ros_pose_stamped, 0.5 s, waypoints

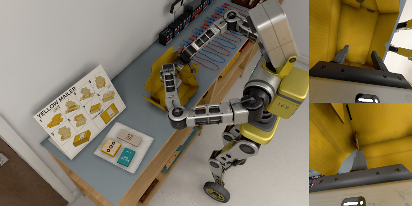R 531 -46 76, 36 -1 -93, 5 100 1, 0. L 471 101 96, -1 -27 -96, -100 6 -1, 68. Base. Camera 70 925 1184, 32 -50 -80, -85 -53 0
right_pose: {position: {x: 0.5306, y: -0.0456, z: 0.0763}, orientation: {x: 0.028, y: 0.983, z: 0.001, w: 0.184}}
right_gripper: {position: 0.0000}
left_pose: {position: {x: 0.4709, y: 0.1005, z: 0.0963}, orientation: {x: 0.677, y: -0.723, z: 0.095, w: 0.097}}
left_gripper: {position: 0.0680}
base: {forward: 0.0000, left: 0.0000, turn_left: 0.000}

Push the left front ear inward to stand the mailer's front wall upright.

right_pose: {position: {x: 0.5346, y: -0.0497, z: 0.0639}, orientation: {x: 0.029, y: 0.983, z: -0.002, w: 0.182}}
right_gripper: {position: 0.0002}
left_pose: {position: {x: 0.4340, y: 0.1777, z: 0.1063}, orientation: {x: 0.686, y: -0.728, z: 0.004, w: 0.002}}
left_gripper: {position: 0.0479}
